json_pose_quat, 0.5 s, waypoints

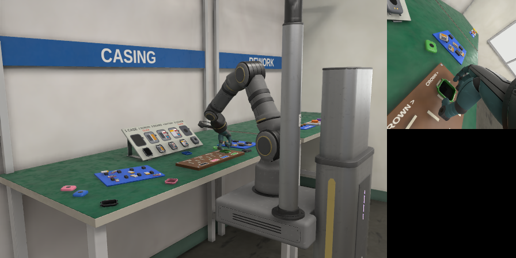R 439 -255 25, 1 0 -100, -2 -100 0, 30, tips 12 10 91, 13 69 92, 5 36 62. Base. Camera -432 1001 364, 64 -76 -15, -77 -64 -2
{"arm": {"position": [0.439, -0.255, 0.025], "rotation": [0.001, 1.000, -0.008, 0.003], "gripper": 0.030, "thumb": [0.012, 0.010, 0.091], "index": [0.013, 0.069, 0.092], "middle": [0.005, 0.036, 0.062]}, "base": [0.000, 0.000, 0.000]}

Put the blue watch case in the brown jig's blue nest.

{"arm": {"position": [0.536, -0.200, 0.045], "rotation": [-0.002, 0.997, -0.073, 0.001], "gripper": 0.029, "thumb": [0.011, 0.010, 0.091], "index": [0.013, 0.068, 0.091]}, "base": [0.000, 0.001, 0.001]}
